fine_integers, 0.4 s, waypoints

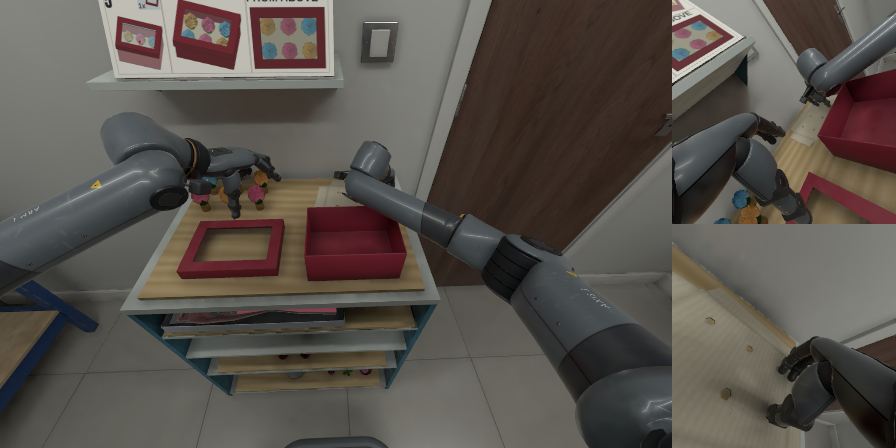R 731 -158 30, -4 -22 -98, 95 -32 3, 46, tips 17 16 123, 26 78 125, 6 77 124, -13 40 67. L 567 156 186, 18 -13 -97, -80 56 -22, 96, tips 17 13 122, 29 -106 123, 6 -107 125, -13 -40 67. Base. Head -2 45. Camera 130 -2 523, 71 -2 -71, -3 -100 0
73149,-15826,3013,24232,17288,-2372,4571,1719,1558,12341,2638,7816,12501,560,7743,12426,-1310,4013,6663,56697,15579,18636,-13909,26830,-3009,9600,1685,1295,12185,2907,-10606,12346,560,-10699,12457,-1310,-4016,6673,0,0,0,-336,7846

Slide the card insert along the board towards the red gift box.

71030,-21868,2682,25476,15707,-2877,4506,1722,1551,12343,2633,7661,12484,560,7762,12431,-1311,4013,6673,56793,15494,18590,-13913,26832,-2978,9600,1683,1261,12197,2905,-10594,12350,560,-10686,12460,-1301,-4016,6664,0,0,-3,-333,7847
